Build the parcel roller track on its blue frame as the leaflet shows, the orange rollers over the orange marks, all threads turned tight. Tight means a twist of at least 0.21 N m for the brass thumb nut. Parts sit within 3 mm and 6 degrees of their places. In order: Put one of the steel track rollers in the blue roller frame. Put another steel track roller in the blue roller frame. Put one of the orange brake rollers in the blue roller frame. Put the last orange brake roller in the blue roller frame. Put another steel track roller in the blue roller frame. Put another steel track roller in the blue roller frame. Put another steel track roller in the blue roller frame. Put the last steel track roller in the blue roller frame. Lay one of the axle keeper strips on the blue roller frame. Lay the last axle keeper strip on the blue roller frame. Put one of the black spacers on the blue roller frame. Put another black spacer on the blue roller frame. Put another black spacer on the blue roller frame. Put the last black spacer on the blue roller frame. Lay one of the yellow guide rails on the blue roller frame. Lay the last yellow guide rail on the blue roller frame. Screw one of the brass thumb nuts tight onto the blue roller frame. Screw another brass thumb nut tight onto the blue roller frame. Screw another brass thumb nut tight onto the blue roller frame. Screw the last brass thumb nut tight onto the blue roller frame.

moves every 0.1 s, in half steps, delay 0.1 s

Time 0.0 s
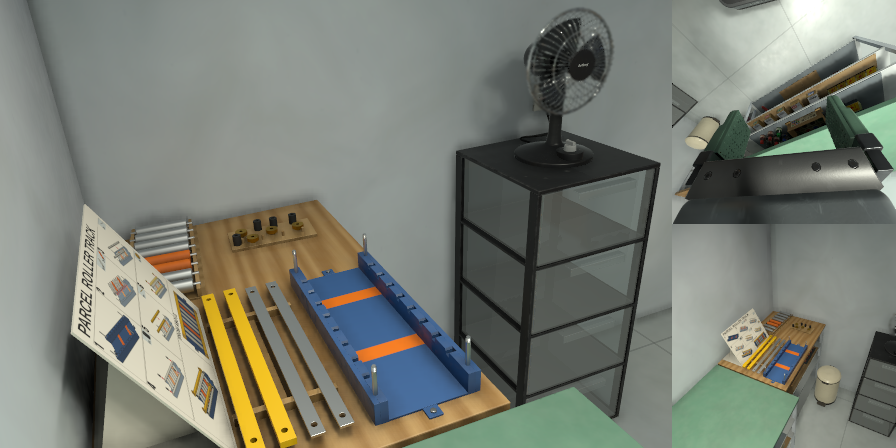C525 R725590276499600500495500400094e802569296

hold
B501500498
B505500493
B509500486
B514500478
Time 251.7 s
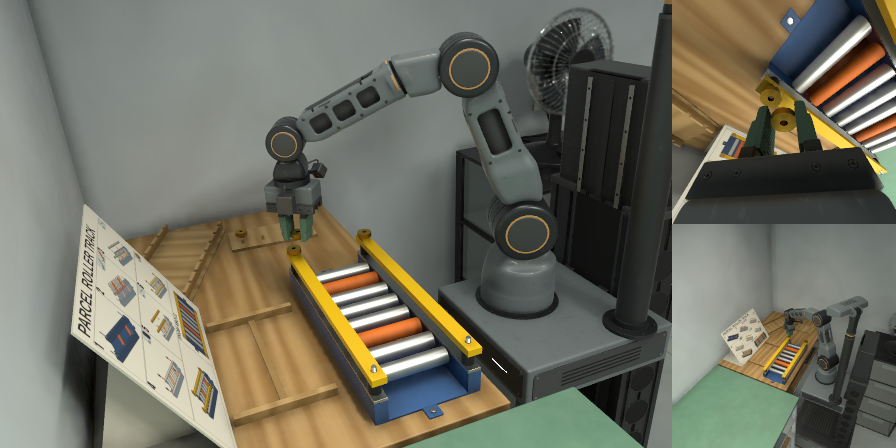C525 R470619499499600500597501477027e549542496

R537500388499412499500
R537500388499412499500
R537502388499414501500
R539502386499414501500
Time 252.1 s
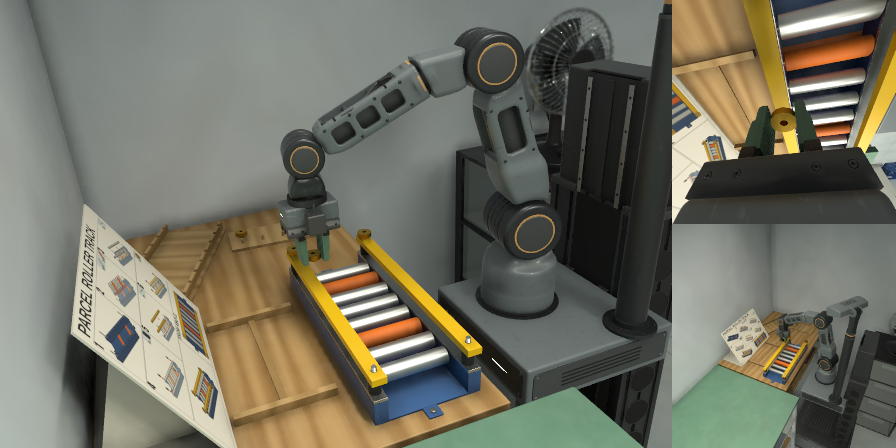C525 R479619475499600500591501542027e556540491

R539502386499412499500
R537504385499412499500
R537504385500412500500
R537506385499412501500
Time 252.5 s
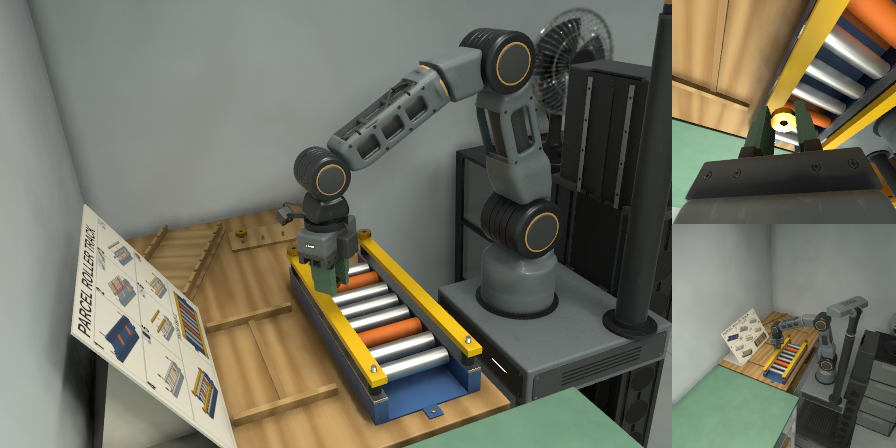C525 R487620450499600500546501589027e558540486

R537508385500412500500
R537510388500414500500
R537514388499414499500
R533520400499424499500
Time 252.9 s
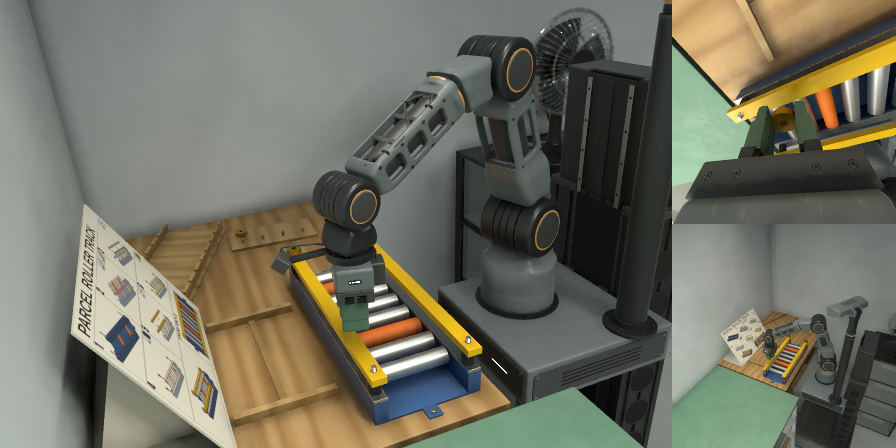C525 R496621426499600500482500598027e557541479

R525526421499440501500
R516524450499462501500
R506512478500484500500
hold
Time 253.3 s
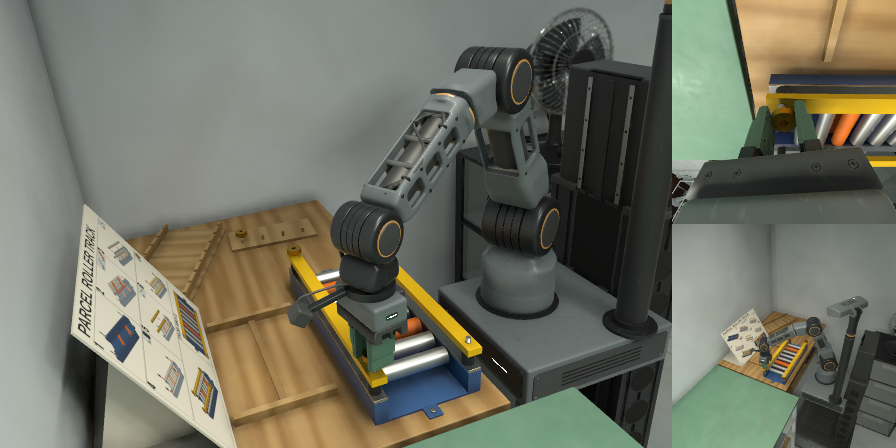C525 R501626412498600499446500584027e554544470

hold
hold
R500506500499500499500
R501508501
R500510500
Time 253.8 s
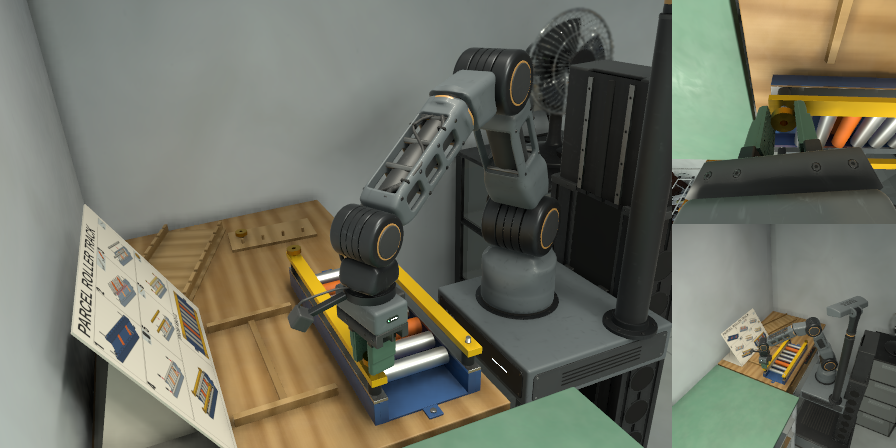C525 R501627412499600499446501584027e553544470

R500508500
R500506500
R500504500500508500500
R500502500500546500500
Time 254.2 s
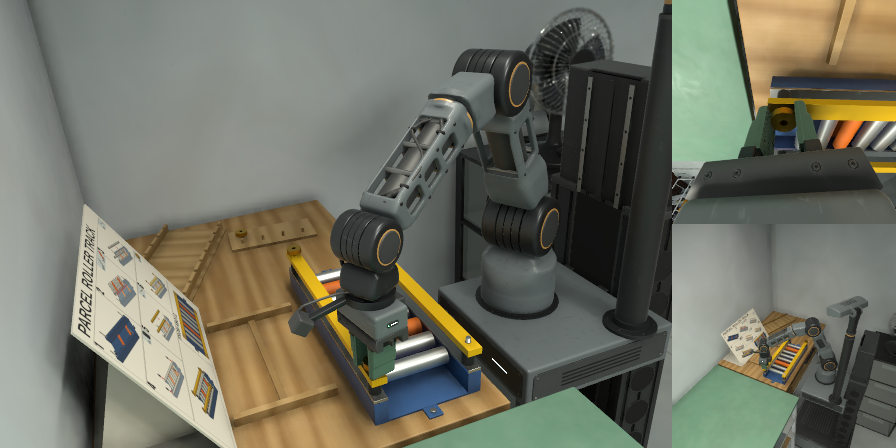C525 R501628412499600499447501585027e553545469

R500504500500586500500
R500504500500606500500
R500504500501610499500
R500504500500610500500
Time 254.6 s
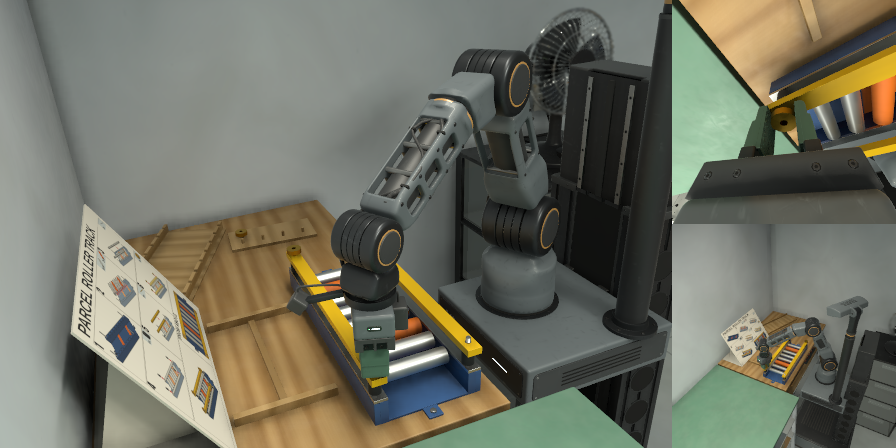C525 R501628412499600499507501600027e553545469

R500504500500610500500
R500504500500610500500
R500504500500610500500
R500504500500610500500
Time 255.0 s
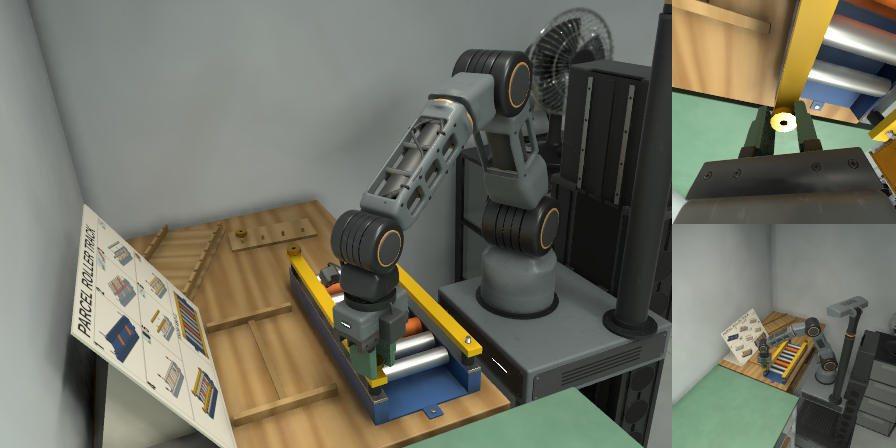C525 R501628411499600500577501563027e553545469

R499504501500612500500
R499504501500612500500
R499504501500610500500
R499504501500610500500
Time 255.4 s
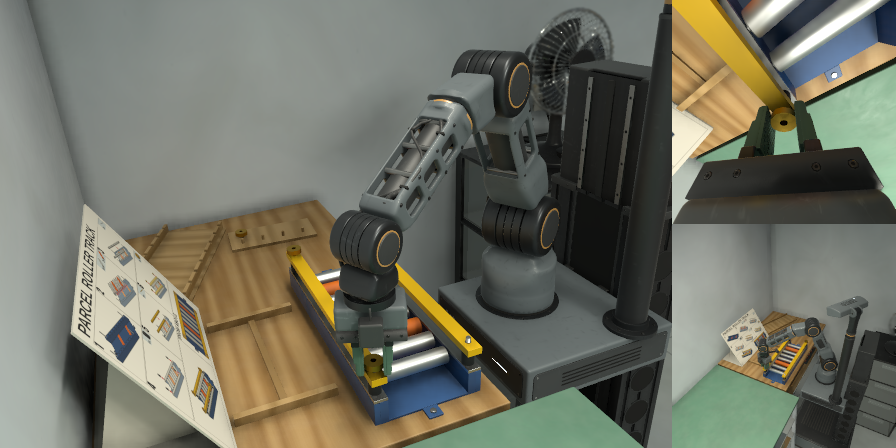C525 R501628411499600500599501486027e553545469

R499504501500610500500
R499504501500610500500
R499504501500612500500
R499504501500612500500
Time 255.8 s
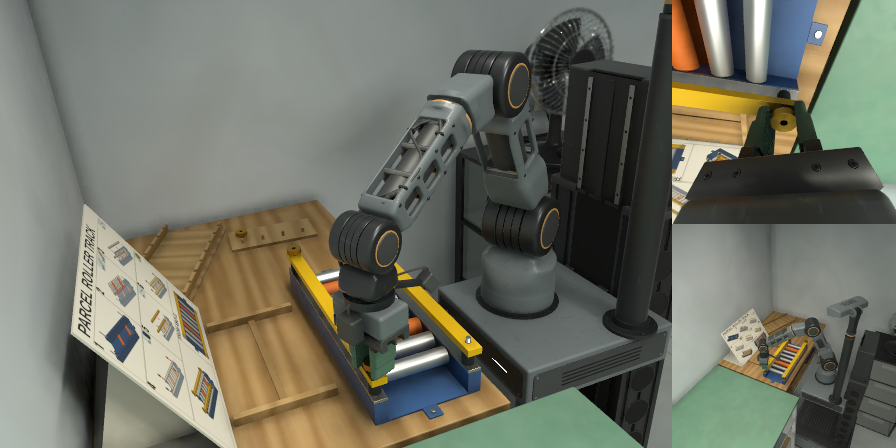C525 R501628411500600500557500418027e552545469

R499504501500610500500
R500504503500610500500
R501504501500610500500
R501504501500610500500
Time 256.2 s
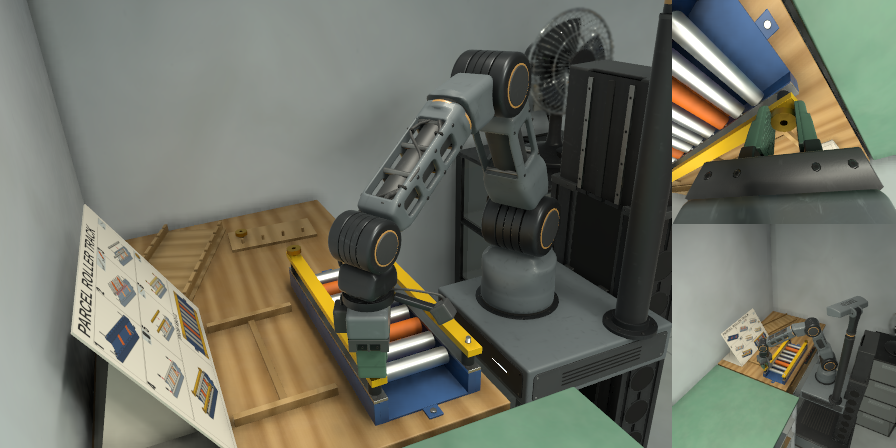C525 R501628412500600499479499402027e552545469

R501504501500610500500
R501504501500612500500
R501504501500610500500
R501504501500610500500
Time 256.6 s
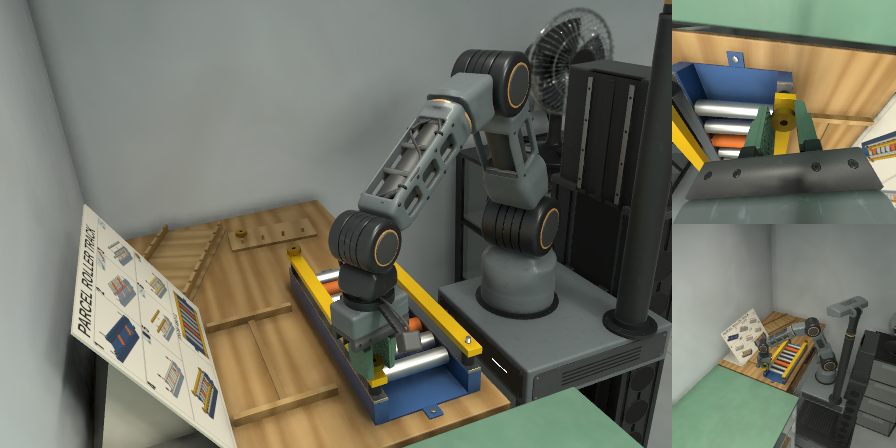C525 R501628412500600499414499449027e553545469

R501504501500612500500
R501504501500610500500
R500504500500602500500
R500502500500564500500
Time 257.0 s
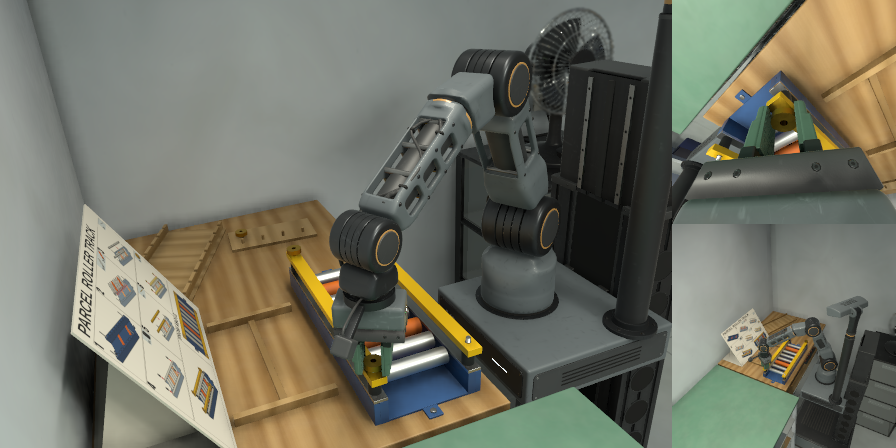C525 R501629412500600498404500528027e553545469

R500502500500524500500
hold
hold
R500504500500500500510
R500504500500500500508
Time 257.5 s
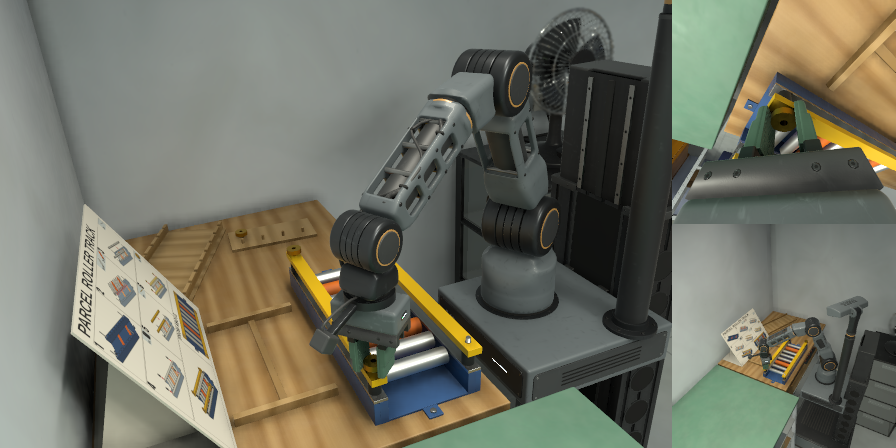C525 R501629412499600498411500546027e553545469

hold
hold
R500500500500494500500
R499498501500456500500
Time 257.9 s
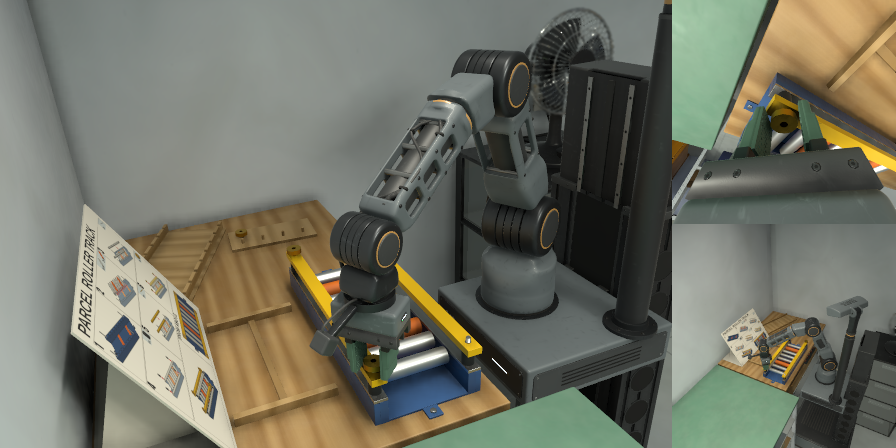C525 R501629412499600499411500545035e553545469

R499498501501416499500
R500496500501400499500
R500498500500396500500
R500498500500396500500
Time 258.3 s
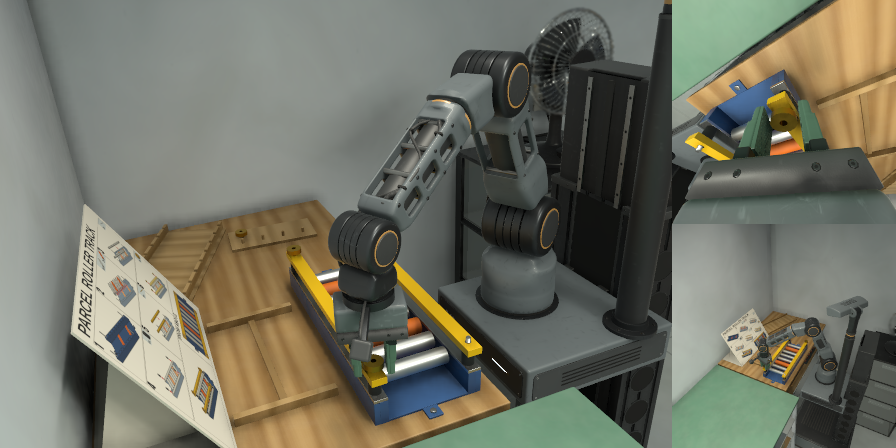C525 R501629412500600499401500486035e552545469

R500498500500396500500
R499498499500396500500
R500498500500394500500
R500498500500396500500
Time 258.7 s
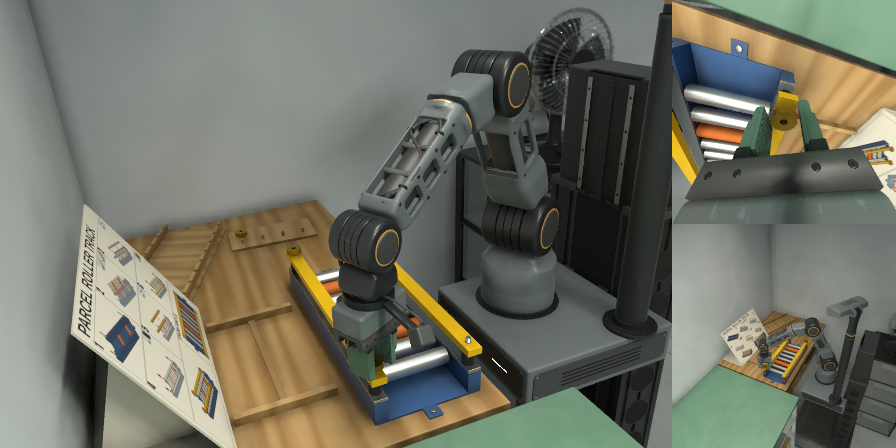C525 R501628412500600500440500420035e553545469

R500500500500396500500
R500500500501396499500
R500500500501396499500
R500500500499394499500
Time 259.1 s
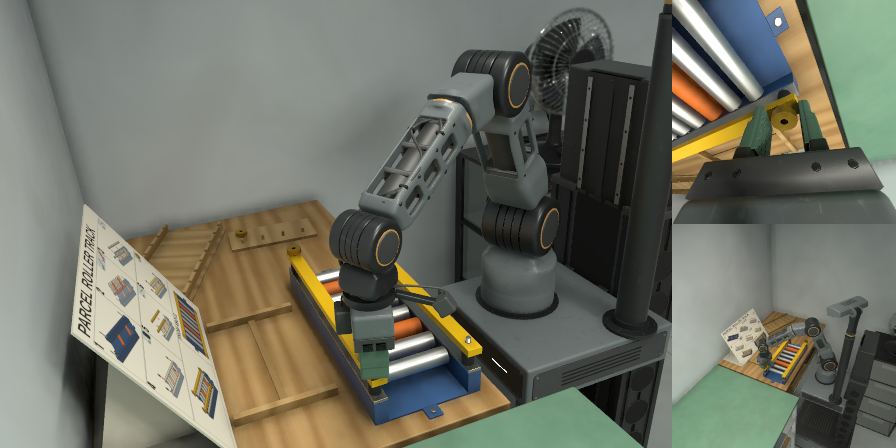C525 R501628412500600500514500401035e553545469

R500500500499396499500
R500500500500396500500
R500500500500396500500
R500500500500396500500
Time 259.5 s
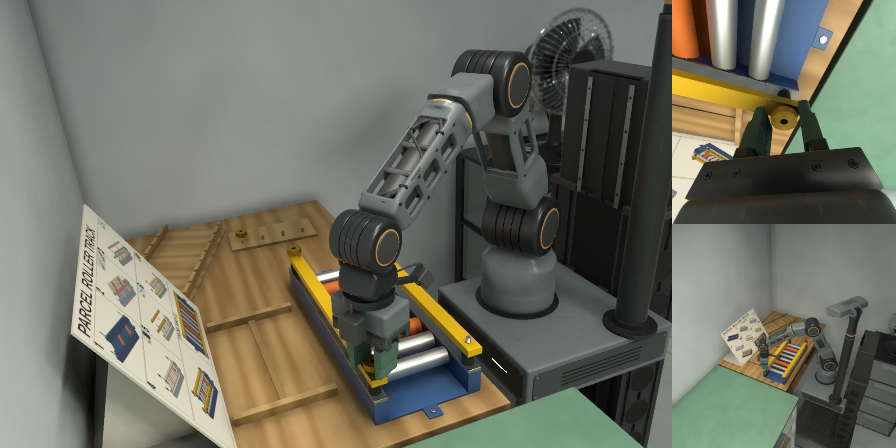C525 R501628411500600500580500441035e553545469

R500500500500396500500
R500500500501394499500
R500500500501394499500
R500500500499396499500
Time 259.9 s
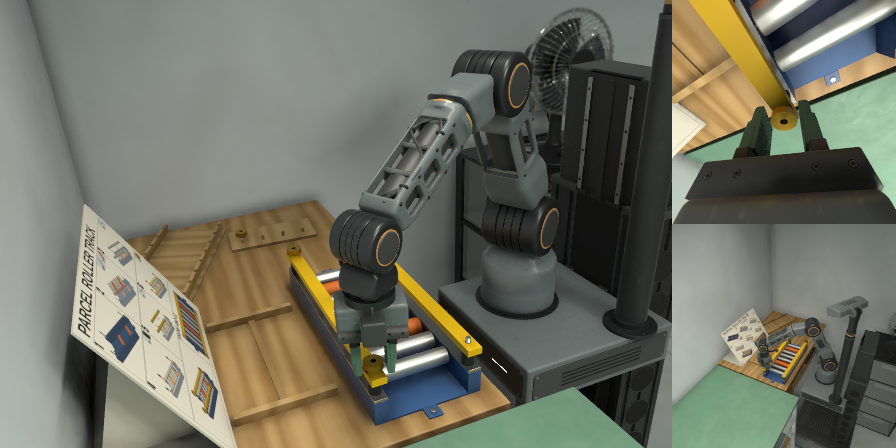C525 R501628411500600500599500516035e553545469

R500500500499396499500
R499500501500396500500
R500500500500396500500
R501500501500396500500
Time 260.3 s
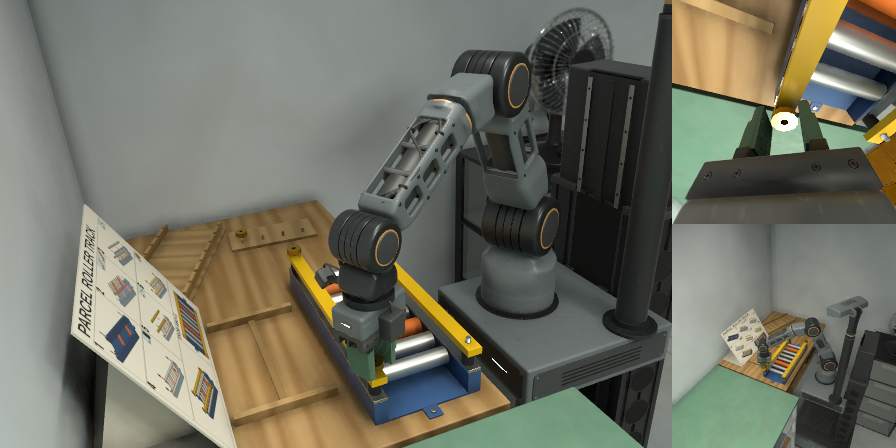C525 R501628412500600500559500581035e552545469

R500500500499396499500
R500500500499394499500
R500500500500402500500
R500500500500440500500
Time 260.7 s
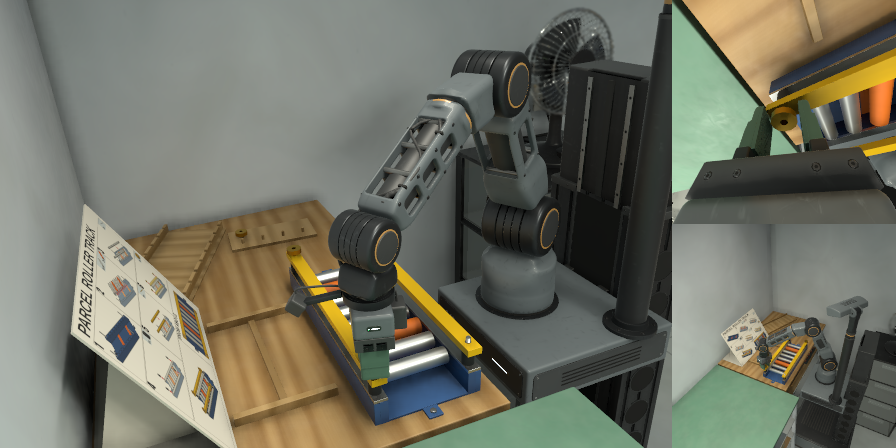C525 R501628412500600500484500599035e553545469

R500500500500478500500
hold
hold
R500500500500502500465
hold
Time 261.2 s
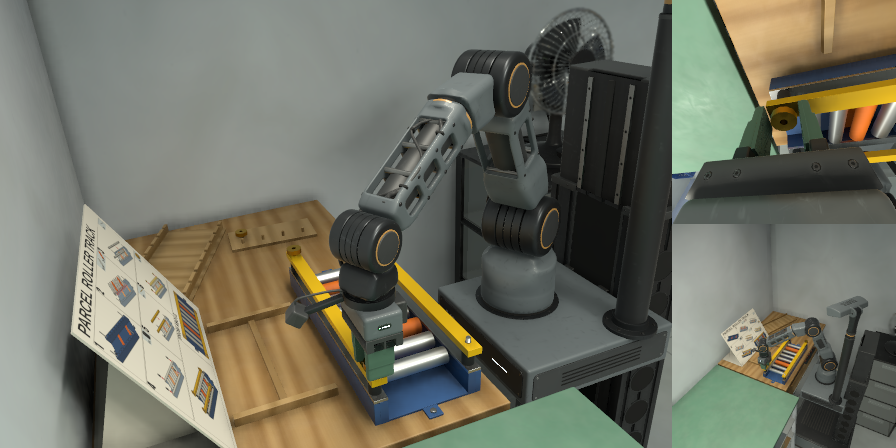C525 R501628412500600500467500594035e553545469

hold
hold
hold
hold
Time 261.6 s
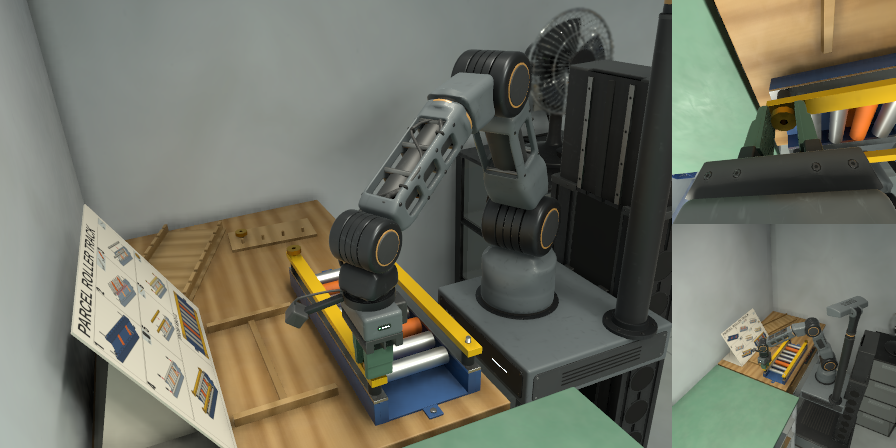C525 R501628412500600500467500595027e553545469

R500500500500506500500
R499500501500544500500
R499500501500584500500
R499500501501602501500
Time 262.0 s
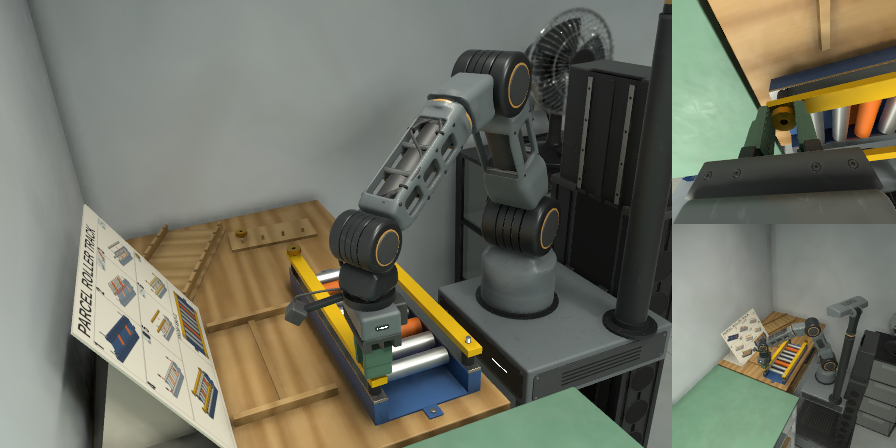C525 R501628412500600500481500598027e553545469

R499500501501606501500
R499500501501604501500
R499500501501604501500
R499500501501606501500
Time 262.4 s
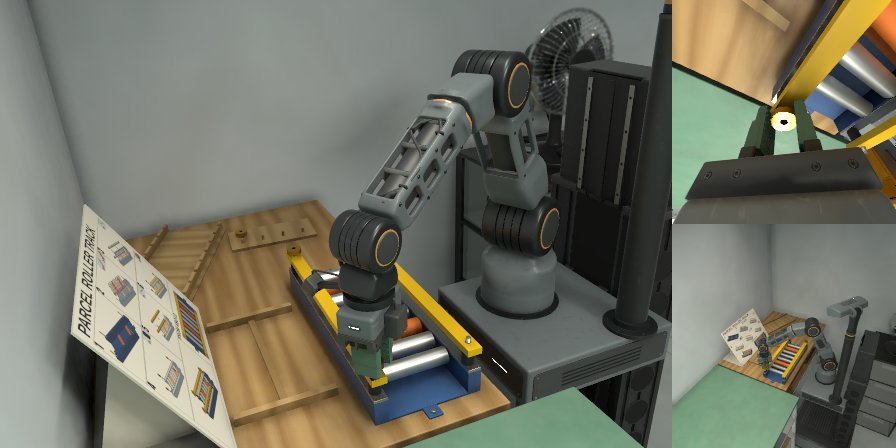C525 R501628412500600500555500583027e553545469

R499500501501606501500
R499500501501604501500
R499500501501606501500
R499500501501606501500
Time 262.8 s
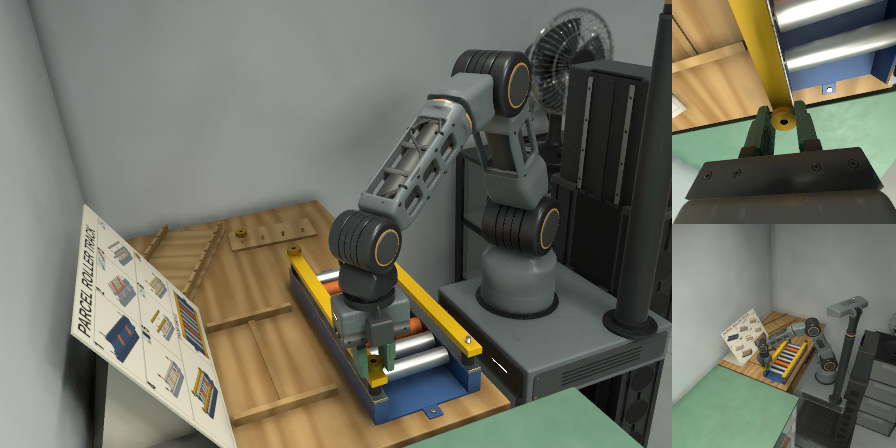C525 R501628411500600499598500519027e553545469

R500500500501606501500
R501500501501604501500
R501500501503604500500
R500500503503606500500
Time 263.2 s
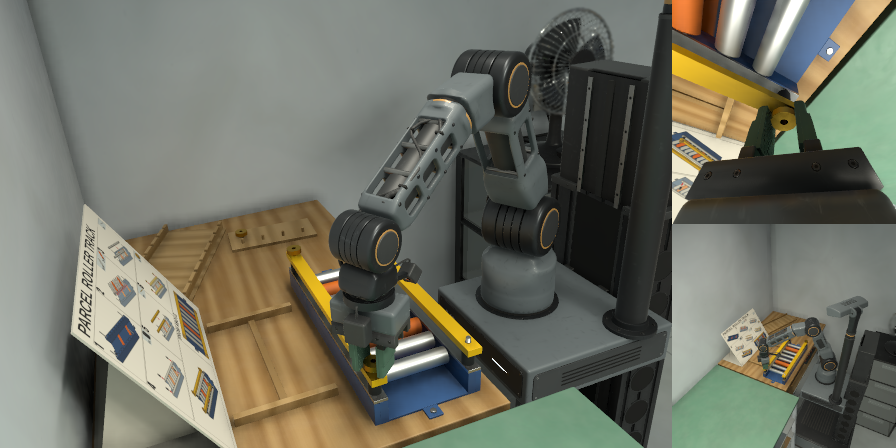C525 R501628411500600499582500443027e553545469

R499500501501606501500
R500500500501606501500
R500500500501606501500
R500500500501606501500
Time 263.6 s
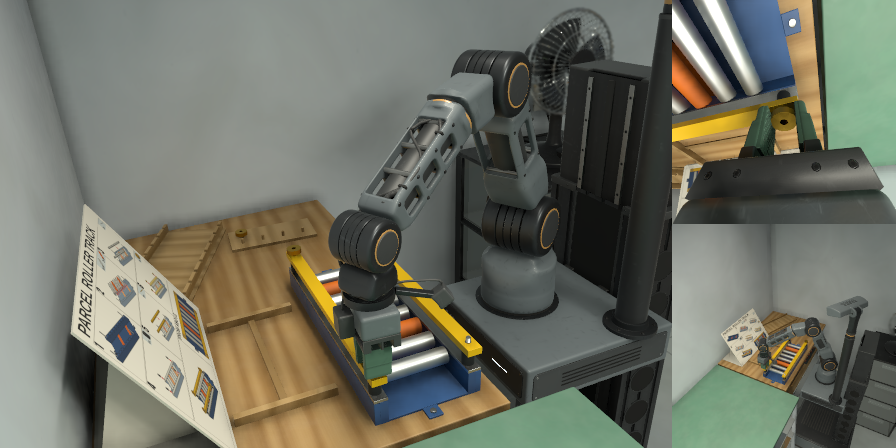C525 R501628412500600499517499401027e553545469

R500500500503604500500
R500500500503604500500
R500500500503606500500
R500500500501606501500
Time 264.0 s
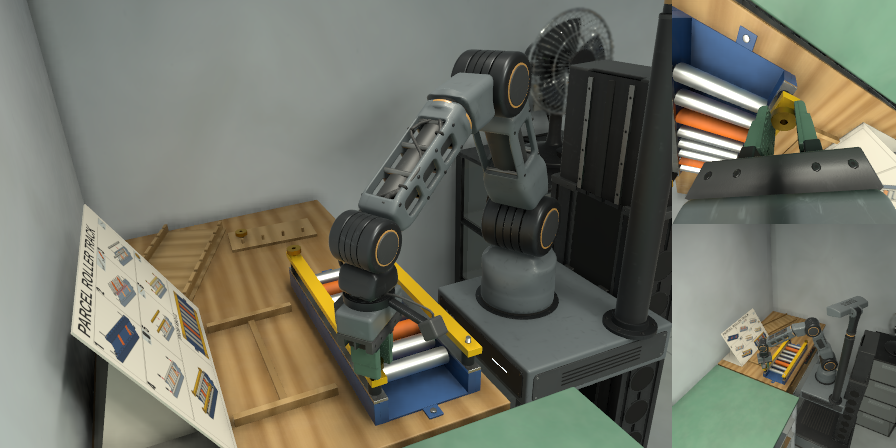C525 R501628412500600499442499418027e553545469

R500500500501606501500
R500500500500606500500
R500500500500606500500
R500500500501606501500
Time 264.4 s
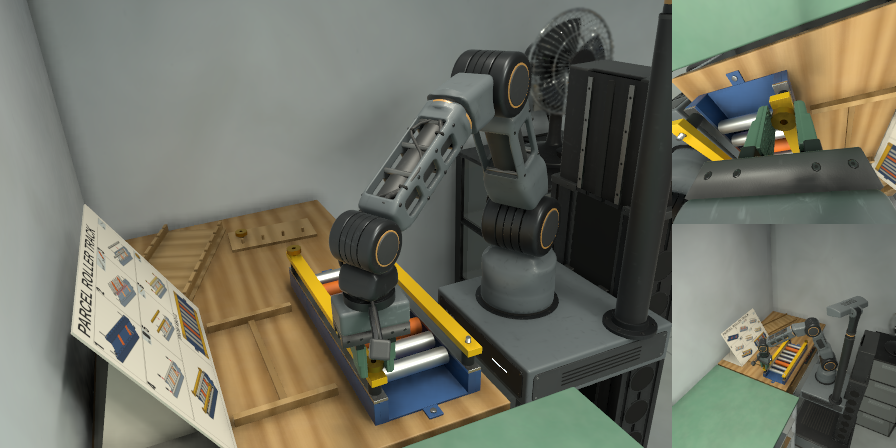C525 R501628412500600500401500485027e553545469

R500500500501598501500
R500500500500560500500
R500500500500522500500
hold
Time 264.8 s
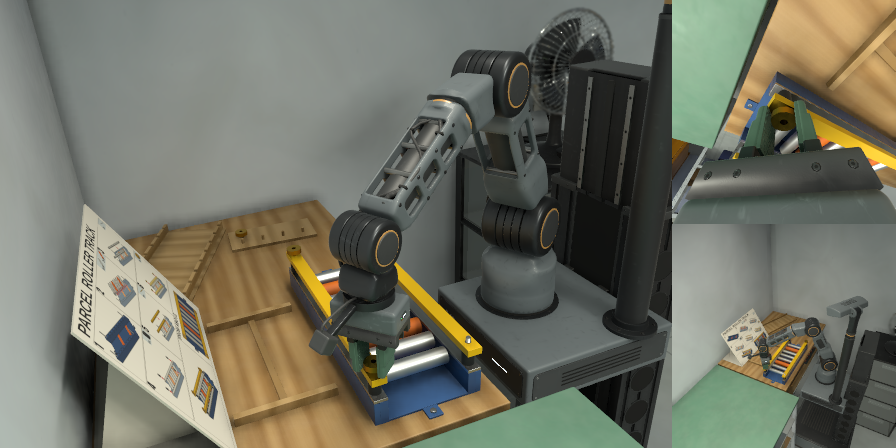C525 R501628412500600499412500548027e553545469

hold
R500498500500500500510
R500498500500500500508
hold
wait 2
